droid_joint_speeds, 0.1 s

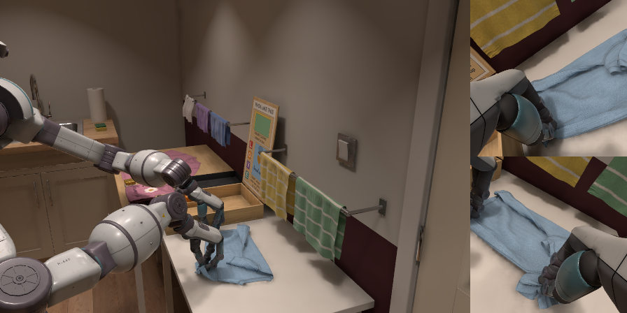R joints 73 44 -65 105 38 -66 53, 735 -121 834, -5 8 -100, 99 14 -4, 0, tips 21 49 154, 32 61 155, 6 63 154. L joints 69 35 -59 101 28 -75 60, 769 93 830, -1 -8 -100, -100 -6 2, 0, tips 19 -49 154, 28 -60 154, 5 -63 154. Torso joints 476. Base. Camera 693 -1215 1543, 12 94 -31, 99 -13 -1

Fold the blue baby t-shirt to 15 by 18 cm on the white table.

[0.15, -0.06, 0.04, -0.12, 0.30, -0.19, -0.16, 1.00, 0.000, 0.000, 0.000, 0.000, 0.000, 0.000, 0.000, 0.000, 0.000, 0.09, -0.04, 0.04, -0.09, 0.21, -0.11, -0.11, 1.00, 0.000, 0.000, 0.000, 0.000, 0.000, 0.000, 0.000, 0.000, 0.000, 0.000, 0.000, 0.000, 0.00]
